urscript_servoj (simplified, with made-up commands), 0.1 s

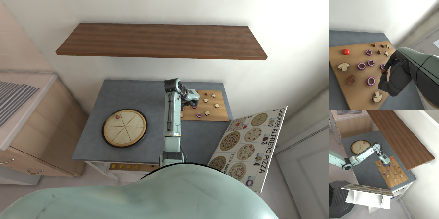R joints -24 24 95 -33 -98 51, 661 149 60, 0 0 -100, 79 -61 0, 7, tips 22 37 128, 24 74 131, 8 53 85, -13 49 75. Torso joints 660. Base. Head 26 54. Camera 96 32 772, 53 26 -81, 44 -90 0
servoj([-0.4186, 0.4155, 1.6560, -0.5683, -1.7044, 0.8950])
rq_move(240)
set_thumb([0.022, 0.037, 0.128])
set_index([0.024, 0.074, 0.131])
set_middle([0.008, 0.053, 0.085])
set_ring([-0.013, 0.049, 0.075])
set_torso([0.660])
set_base([0.000, 0.000, 0.0000])
set_head([0.4548, 0.9374])

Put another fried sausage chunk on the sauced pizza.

servoj([-0.5211, 0.3992, 1.6822, -0.6025, -1.7577, 0.9578])
rq_move(244)
set_thumb([0.022, 0.039, 0.128])
set_index([0.024, 0.072, 0.130])
set_middle([0.008, 0.052, 0.086])
set_ring([-0.014, 0.049, 0.076])
set_base([0.000, 0.000, -0.0002])
